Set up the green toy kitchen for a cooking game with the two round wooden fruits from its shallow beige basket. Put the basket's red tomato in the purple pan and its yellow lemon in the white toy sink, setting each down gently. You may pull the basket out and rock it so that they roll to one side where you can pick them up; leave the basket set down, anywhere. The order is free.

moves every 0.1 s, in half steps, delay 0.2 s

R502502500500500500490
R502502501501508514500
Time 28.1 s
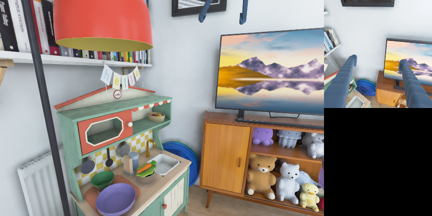C514 R582429484509554584598511482190e638314334

R502502501504522534484
R502502500507534552500
R502502500507540562500
R502502500508542566490
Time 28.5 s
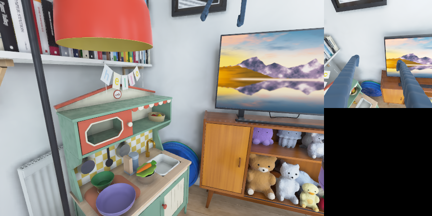C514 R582429484509554584589533469170e638314334

R502502501509544568500
R502502501507544568500
R502502501507544568489
R504502499509544568500
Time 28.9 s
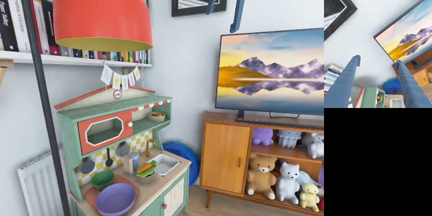C514 R581429484509554584548571449160e638314334

R502502500509544568500
R500504502509544568491
R502504501507544568500
R502502500507544568490
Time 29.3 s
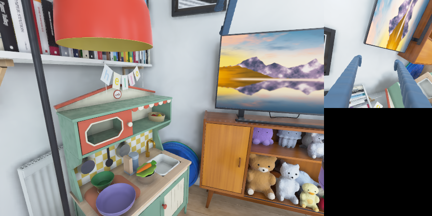C514 R582429484509553584489584448140e637314334

R504500499509544568500
R502502501509544568500
R502504501509544568490
R502502500509544568500
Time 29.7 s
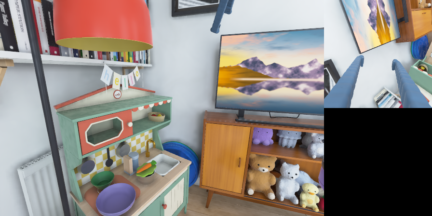C514 R582429484510554584434567465130e637314334

R500508500506542565490
R491528506494530551500
R483550513482520537490
R481558513479516530500
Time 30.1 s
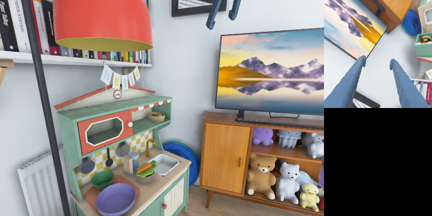C514 R581431484509556582405529490110e636315335

R478558512478514528490
R477558508478514528500
R475558508480514528490
R475560508480516528500
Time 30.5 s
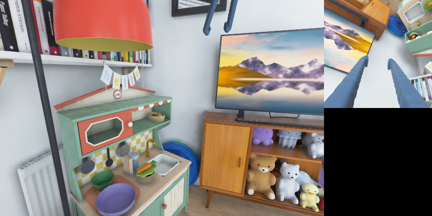C514 R576443487505570571400507500090e632316342

R476560510480518528490
R475560508478518528500
R473560509480516528490
R473560509480516528500
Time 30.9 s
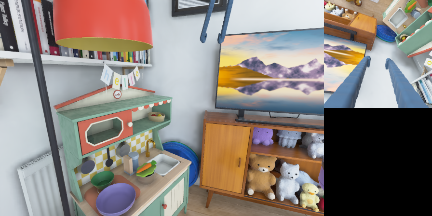C514 R570456489499581559402489513070e627318352

R473560507480518528490
R469558510481518530500
R469560510481520530490
R469560510482520527500
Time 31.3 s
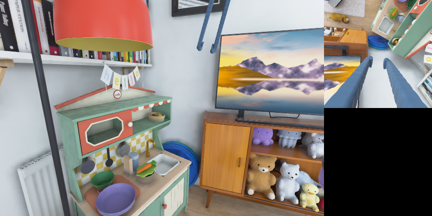C514 R563468491489588547408473530050e623321363

R469560508482518527490
R469562510482520527500
R470560512482520527490
R470560512482520527500
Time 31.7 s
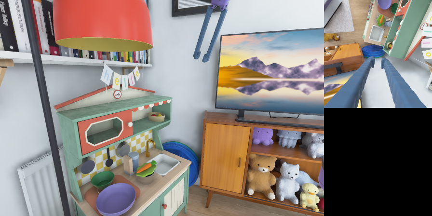C514 R556481493479590537421462548030e620326376

R469562510482520529500
R469564510482522529500
R467564510482522527500
R467564510482522527500
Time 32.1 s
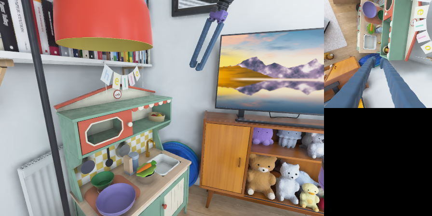C514 R550494496466590529438456565020e618332389

R466564511482524527500
R467566510484524527500
R465566509484524527500
R465568509484524527500
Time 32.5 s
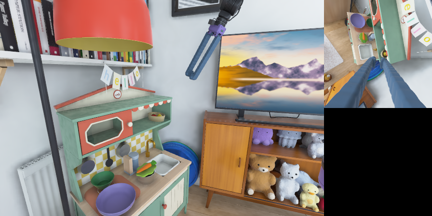C514 R542508498455586523459457580020e617341404

R463568509484524527500
R461570508486526526500
R461572508485526524500
R460572506485526524500
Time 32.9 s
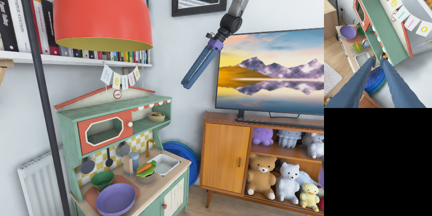C514 R534523501444580522482463591020e614353418

R457572509486526526500
R457574511488528526500
R457576511488530526500
R457576509490530525500
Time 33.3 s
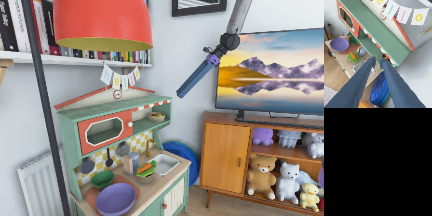C514 R525539503435572525506473596020e610368431

R455576509492530525500
R457576511494530524500
R459578510494530524500
R461576508494532524500
